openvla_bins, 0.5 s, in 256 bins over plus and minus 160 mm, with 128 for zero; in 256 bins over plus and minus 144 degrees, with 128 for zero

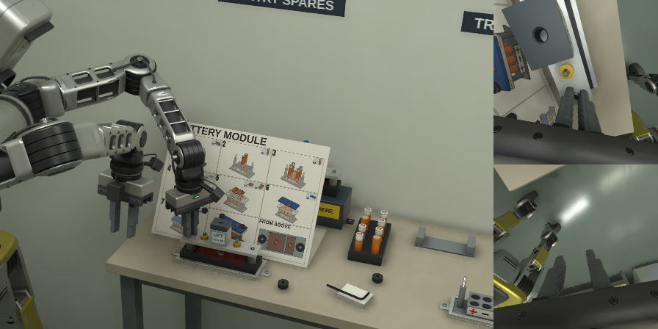R -266 138 1637, -11 94 32, 88 24 -41, 32. L -138 162 1861, -3 89 46, -77 28 -58, 8. Base. Camera 1078, 3 -89 -46

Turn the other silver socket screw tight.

128 128 128 128 128 128 73 128 129 129 128 128 128 45 128 128 128
